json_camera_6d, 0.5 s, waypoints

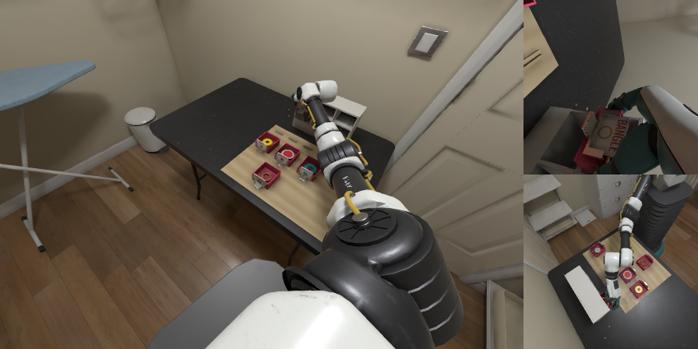R 205 -326 879, 37 4 93, -80 -50 33, 87, tips 14 -3 125, 23 98 126, 6 100 126, -10 43 56, -22 42 51. Base. Head -40 49. Camera 1387, 5 -61 -79
{"arm": {"position": [0.205, -0.326, 0.879], "rotation": [-0.479, 0.864, 0.154, -0.798, -0.502, 0.333], "gripper": 0.087, "thumb": [0.014, -0.003, 0.125], "index": [0.023, 0.098, 0.126], "middle": [0.006, 0.100, 0.126], "ring": [-0.010, 0.043, 0.056], "little": [-0.022, 0.042, 0.051]}, "base": [0.000, 0.000, 0.000], "head": [-0.698, 0.854]}

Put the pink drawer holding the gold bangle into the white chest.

{"arm": {"position": [0.205, -0.326, 0.879], "rotation": [-0.480, 0.864, 0.153, -0.798, -0.502, 0.333], "gripper": 0.089, "thumb": [0.015, -0.004, 0.125], "index": [0.023, 0.099, 0.126], "middle": [0.006, 0.101, 0.126], "ring": [-0.010, 0.043, 0.055], "little": [-0.021, 0.041, 0.052]}, "base": [0.000, 0.000, 0.000], "head": [-0.698, 0.854]}
